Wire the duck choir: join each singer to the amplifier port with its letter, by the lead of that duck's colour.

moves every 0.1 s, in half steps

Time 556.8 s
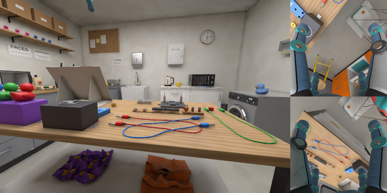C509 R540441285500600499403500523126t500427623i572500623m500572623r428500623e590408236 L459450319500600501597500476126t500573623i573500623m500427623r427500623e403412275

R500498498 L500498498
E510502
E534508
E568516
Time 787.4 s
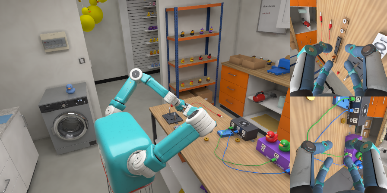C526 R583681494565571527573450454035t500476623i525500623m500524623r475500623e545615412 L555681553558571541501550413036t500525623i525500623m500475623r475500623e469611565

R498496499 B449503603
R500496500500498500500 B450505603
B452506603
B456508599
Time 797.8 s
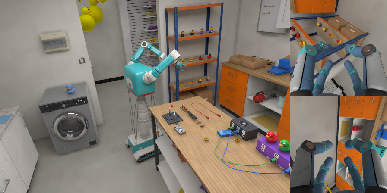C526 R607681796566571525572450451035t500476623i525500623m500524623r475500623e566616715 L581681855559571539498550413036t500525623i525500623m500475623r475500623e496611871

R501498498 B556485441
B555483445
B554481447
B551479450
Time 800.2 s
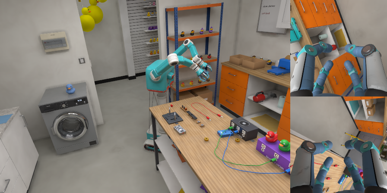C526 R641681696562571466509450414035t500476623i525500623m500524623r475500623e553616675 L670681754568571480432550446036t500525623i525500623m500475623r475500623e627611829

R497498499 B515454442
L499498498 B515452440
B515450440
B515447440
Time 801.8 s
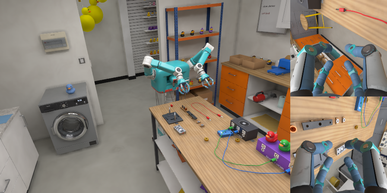C526 R574681630522571433448450431035t500476623i525500623m500524623r475500623e495616675 L635682653536571439413550506036t500525623i525500623m500475623r475500623e655611738

hold
hold
hold
hold
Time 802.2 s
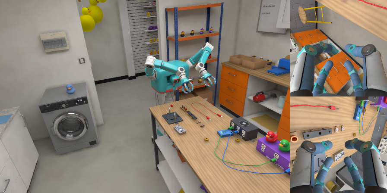C526 R584681632527571434453450427035t500476623i525500623m500524623r475500623e502616671 L643681660540571442413549500036t500525623i525500623m500475623r475500623e656611745

hold
hold
hold
hold
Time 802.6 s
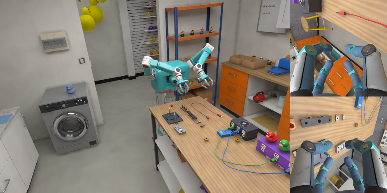C526 R573681629522571433447450431035t500476623i525500623m500524623r475500623e495616675 L635682652536571439413550507036t500525623i525500623m500475623r475500623e655611737

hold
hold
R496498500 L496498500 B501500496
R495512496e490530484 L495510496e518526495
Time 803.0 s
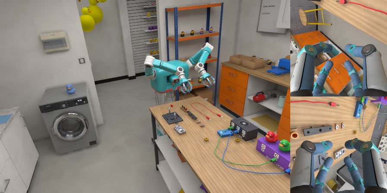C526 R581681632526570434452450428035t500476623i525500623m500524623r475500623e501616671 L641681658540571441413550501036t500525623i525500623m500475623r475500623e656611743

R509530495e488564468 L510528498e536556493
R499540502e483582465 L506546501e542580487
R482542505e482588467 L482540505e533582482
R493546501e489582471 L493546501e527578484
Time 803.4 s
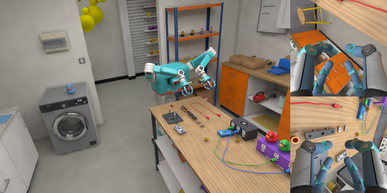C526 R582689631527571434453450427035t500476623i525500623m500524623r475500623e498631664 L641690658540571442413550501036t500525623i525500623m500475623r475500623e664626741

R506544496e497570479 L507544499502500501500e524568491
R504538500e497566483 L504538502e521564492
R497534505e497568483 L496534505e519566491
R498536504e498572481 L498538504e520570490
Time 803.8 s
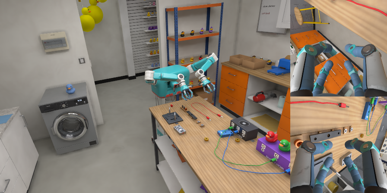C526 R582699631527571434453450427035t500476623i525500623m500524623r475500623e497647660 L642699658540571442413549501036t500525623i525500623m500475623r475500623e669640739

R502538501e498574481 L504538502500498500500e522572490
R500526500e497570483 L501526503e521570492
R498508504e497552488 L497508505e517552492
Re499524493 L498496504498500499500e511526496
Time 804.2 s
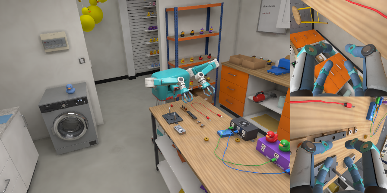C526 R583705631526571435453450427035t500476623i525500623m500524623r475500623e496661656 L642705658540571443413549500036t500525623i525500623m500475623r475500623e673654738

hold
hold
hold
Rt500498500i502500500m500502500r498500500 L505496476500502500500t500502500i502500500m500498500r498500500
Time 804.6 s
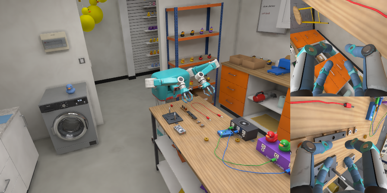C526 R583705631527571435453450427035t500476623i525500623m500524623r475500623e497661656 L642705658540571442413550500036t500525623i525500623m500475623r475500623e674655738

L511494448500504500500
Rm500502500r499500500 L517492426500506500500
R503496499 L520488414500506500500
R527492490500502500500 L520486410500506500500
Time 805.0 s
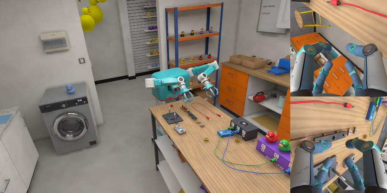C526 R583705631526571435453450427039t500474623i526500623m500526623r473500623e497661656 L645704643538571441413549503039t500527623i526500623m500474623r473500623e670659732

R554490479500504500500 L518488409500506500500
R578488470500504500500 L521490408500506500500
R588488462498506499500 L521488408500506500500
R586496458498506499500 L520486414498506499500
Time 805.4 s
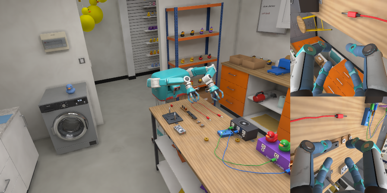C526 R598703624524571434450451429040t500474623i527500623m500526623r473500623e512662657 L649702623535572440413549508040t500527623i527500623m500473623r473500623e659665722

R580508456499506502500 L518488423498506499500
R560532451500506500500 L514490438
R537556449498506499500 L510490454498502499500
R518558456498504499500 L507492475
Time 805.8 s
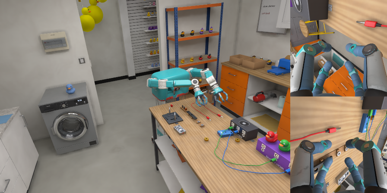C526 R612710614521571433447450431040t500474623i527500623m500526623r473500623e528669659 L652700608534571438414550510040t500527623i527500623m500473623r473500623e642672713

R510544469498502499500
R505524485 L504496502500500500500
hold
hold
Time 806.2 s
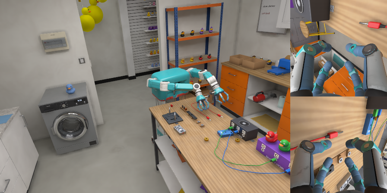C526 R613717609520571432446450432040t500474623i527500623m500526623r473500623e531674659 L653700607533571438414550510040t500527623i527500623m500473623r473500623e638673712

hold
hold
R497496501 L499496502
R500502496500502500500
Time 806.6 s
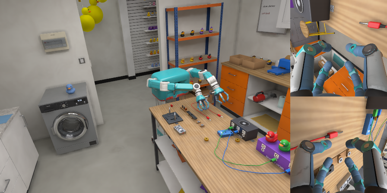C526 R613717609520571432446450432040t500474623i527500623m500526623r473500623e531674659 L653700607534571438414550510040t500527623i527500623m500473623r473500623e638673712

R508520484
R515536474500502500500
R516542470499502502500
R515538474499502502500
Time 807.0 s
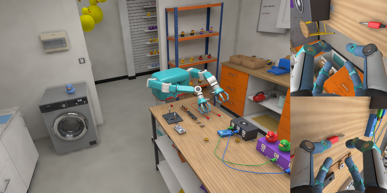C526 R616724604519571432445450433040t500474623i527500623m500526623r473500623e536679661 L653700607534571438414550510040t500527623i527500623m500473623r473500623e638673712

R509528480
R503522484
R502518486 L497496501
R502516490
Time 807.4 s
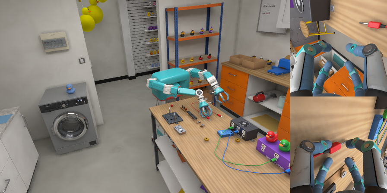C526 R617730600518571432445450433040t500474623i527500623m500526623r473500623e540684662 L653700607534571438414550510040t500527623i527500623m500473623r473500623e638673712

R502506496
hold
Rt500499501r499500500
Rt500498501
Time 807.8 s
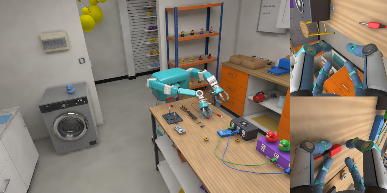C526 R618731599518571432445450433039t500475623i527500623m500526623r474500623e541685663 L653700607534571438414550510040t500527623i527500623m500473623r473500623e638673712

Rt500505501i493500500m500493500r506500500
Rt500511500i488500500m500488500r511500500
R498500499t500511500i488500500m500488500r512500500
Rt500504499i493500498m500493498r506500498
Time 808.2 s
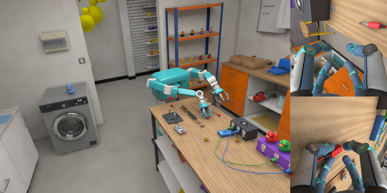C526 R618731599518571432445450433022t500483623i518500624m500518624r481500624e541685662 L653700607534571438414550510040t500527623i527500623m500473623r473500623e638673712

Rt500516490i477500485m500476485r524500485
Rt500527480i466500470m500465470r537500469
Rt500530476i466500466m500466466r540500463
Ri473500475m500473474
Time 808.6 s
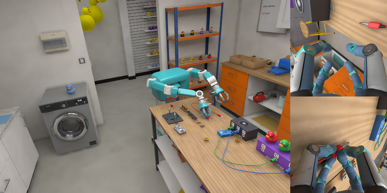C526 R618731599518571432445450433005t500486621i505500615m500505616r484500622e541685663 L653700607534571438414550510040t500527623i527500623m500473623r473500623e638673712

Rt500527479i474500476
R499498502
hold
R499500502
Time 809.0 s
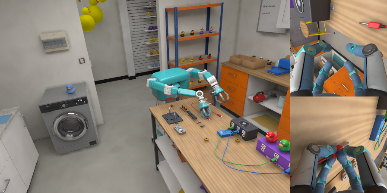C526 R618732599518571432445450433005t500486621i505500615m500505616r484500622e541685663 L653700607534571438414550510040t500527623i527500623m500473623r473500623e638673712

hold
L499498502
hold
hold
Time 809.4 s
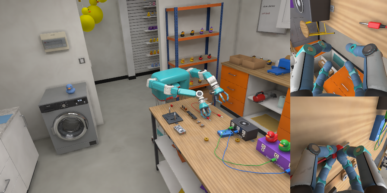C526 R618732599518571432445450433005t500486621i505500615m500505616r484500622e541685663 L653700607534571438414550510040t500527623i527500623m500473623r473500623e638673712

hold
R499472502
R496446498
R487428481
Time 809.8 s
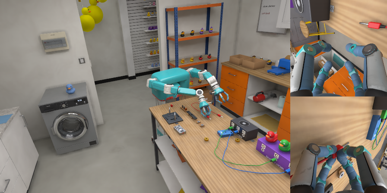C526 R618727599518571432445450433005t500486621i505500615m500505616r484500622e540683663 L653700607534571438414550510040t500527623i527500623m500473623r473500623e638673712

R474430461501498498500
R465442448
R462456445500496500500 L496498503
R468468454 L488510512
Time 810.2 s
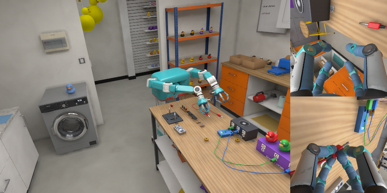C526 R611715589520571432446450432005t500486621i505500615m500505616r484500622e538678662 L653700607534571438414550510040t500527623i527500623m500473623r473500623e638673712

R478476467500498500500 L476526522499500497500
R488486483 L467542533
Rt500526480r540501462 L457548540
R497496501 L456548541
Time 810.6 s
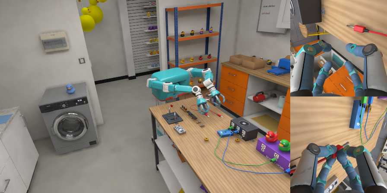C526 R608712584521571433447450431005t500486621i505500615m500505616r484500622e538678662 L646709613534571438414551510040t500527623i527500623m500473623r473500623e650671716

L461544537
L469536528
L475524519
L488510512
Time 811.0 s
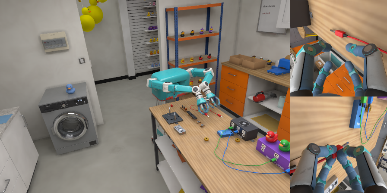C526 R608712584521571433447450431005t500486621i505500615m500505616r484500622e538678662 L639717619534571438414550510040t500527623i527500623m500473623r473500623e654672717

hold
L499498502
hold
L499498497498502499500
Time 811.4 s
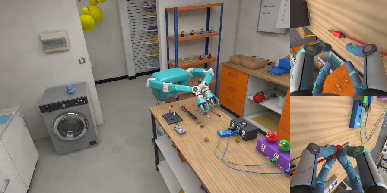C526 R608712584521571433447450431005t500486621i505500615m500505616r484500622e538678662 L639718620534571438414550510040t500527623i527500623m500473623r473500623e654672717

L505508480498504499500
L508524460500506500500
L509532449500508500500
L509532449500510500500
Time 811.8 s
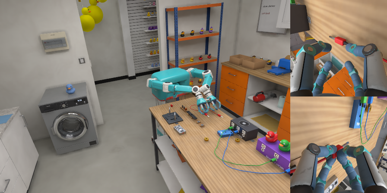C526 R608712584521571433447450431005t500486621i505500615m500505616r484500622e538678662 L640722612532571437415550514040t500527623i527500623m500473623r473500623e649678714

Rr540501461 L509526462
Rr540501461 L507522477
R499496502r540501461 L505520485
Rr540501461 L506520487
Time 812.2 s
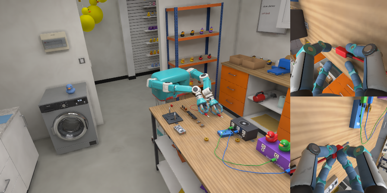C526 R608712584521571433447450431005t500486621i505500615m500505616r484500622e538678662 L642728605530571436415550516040t500527623i527500623m500473623r473500623e641685711

Rr540501461 L503510493
Rr540501461
Rt499526481r540501461
Rr540501461 Lt500502501
Rr540502461 Lt500498501i496500500m500503500r504500500
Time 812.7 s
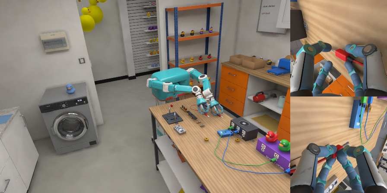C526 R608712584521571433447450431005t500486621i505500615m500505616r484500622e538678662 L642729604530570435415550516038t500525623i527500623m500473623r474500623e639687710

Rr540502461 Lt500490501i489500500m500511500r512500500
Rr540502461 Lt500489500i489500500
Rr540502461 Lt500495500i489500500m500511500r511500500
Rr540502461 Lt500500499i495500500m500505500r500500499
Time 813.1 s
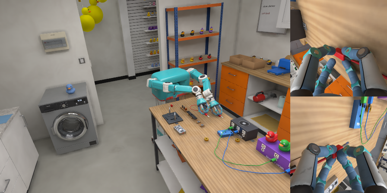C526 R608712584521571433447450431005t500486621i505500615m500505616r484500622e538678662 L642730604530570436415550516020t500517624i516500623m500484623r482500624e639687710

Rt499526481r540502461 L499496502t500498499i499500499m500501499r503500498
Rt499526481r540502461 Lt500485493i483500490m500517490r521500489
Rt499526481r540502461 Lt500473483i469500475m500531475r536500474
Rt499526481r540502460 Lt500467474i463500462m500537463r543500459
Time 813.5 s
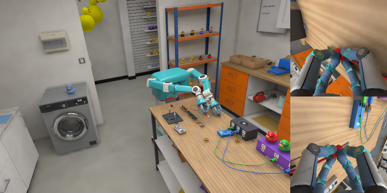C526 R608712584521571433447450431005t500486621i505500615m500505616r484500622e538678662 L642730604530570435415550516004t500514622i507500618m500496616r483500623e639687710

Rt499526481r540502460 Lt500469475i469500470m500528472
Rt499526481r540502460 Lt500472478i471500473m500526475r542500461
Rr540502460 L501500503t500474479i472500475m500525477r542500462
Rt499525481r540502460 L501502503
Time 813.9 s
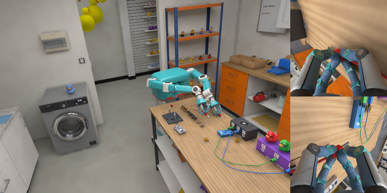C526 R608712584521571433447450431005t500486621i505500615m500505616r484500622e538678662 L642730604530570435415551516002t500512621i506500617m500497616r483500623e639687710

Rt499525481r540502460
Rt499525481r540502460
Rt499525481r540502460 L499502502
Rt499525481r540502460
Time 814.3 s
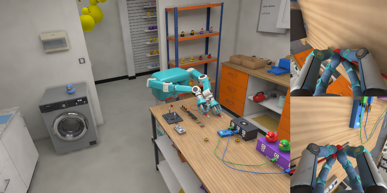C526 R608712584521571433447450431005t500486621i505500615m500505616r484500622e538678662 L642730604530570435415551516002t500512621i506500617m500497616r483500623e639687710

Rt499525481r540502460
Rr540502460
R498492504r540502460 Lt500474480r542499462
R493472514500498500500r540502460
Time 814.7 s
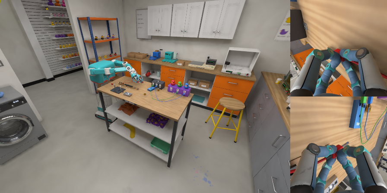C532 R469682647559571462503450413005t500486621i505500615m500505616r484500622e365649662 L483701685565570470425551458002t500512621i506500617m500497616r483500623e412658764

R472446511t499525482r540502460 L498496501
R460424514500496500500t499525482r540502460 L499472503
R454412519500496500500t499525482r540502460 L497442504i472500476r542499462
R448406522500496500500t499525482r540502460 L490412507t499475481r542499463
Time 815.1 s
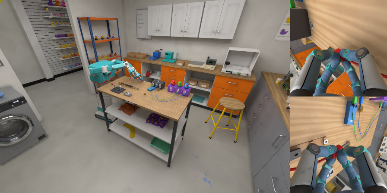C532 R461666651560571463506450414005t500486621i505500615m500505616r484500622e359639653 L482693685564570470425550458002t500512621i506500617m500497616r483500623e412655764

R448406522500494500500t499525482r540502460 L482398513m500524478r542499463
R449406519t499525482r540502460 L471398522t499475481i473500476r541498463
R449406519502496499500t499525482r540502460 L463404529r541498463
R448406522500496500500t499525482r540502460 L458404533r541498463
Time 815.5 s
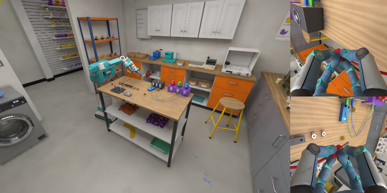C532 R450646655562571465509450414005t500486621i505500615m500505616r484500622e352628649 L476672690564570470425551458002t500512621i506500617m500497616r483500623e415641772

R448408520500496500500t499525482r540502459 L455406532t499475482i473500477r541498464
R445412519500496500500t499525482r540502459 L455406532499500503500t499475482r541498464
R437416516500496500500t499525482r540503459 L456408534t499476482r541498464
R428422516500496500500t499525482r540503459 L456406534t499476482m500523479r541498464
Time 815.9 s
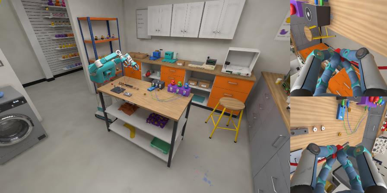C532 R438628659563571467511450414005t500486621i505500615m500505616r484500622e344618647 L467653697564571469424550458002t500512621i506500617m500497616r483500623e415628782

R423428514500496500500t499525482r540503459 L456406534500502500500t499476482r541498464
R421434510500496500500t499525482r540503459 L456408538t499476483r541498464
R425442511500496500500t499525482r540503459 L460414547t499476483r541497464
R438454509500496500500t499525482r540503459 L464422561t499476483r541497464
